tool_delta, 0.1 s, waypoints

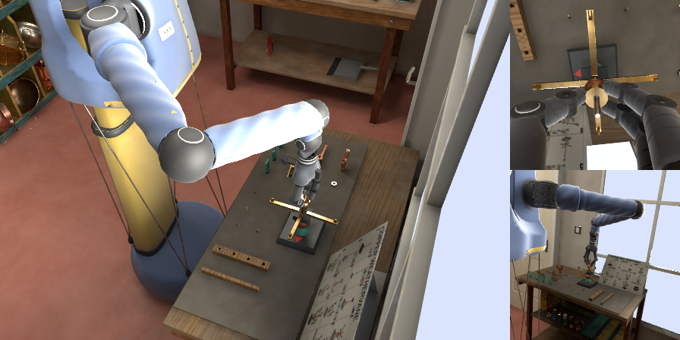R 128 1200 1037, 0 100 2, 54 -2 84, 19, tips 0 -23 176, 15 19 178, -15 19 178. Base. Camera 1413, -2 72 70, 100 3 0

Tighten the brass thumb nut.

R500500499500500501504t500497500i500503500m500503500 B500500500
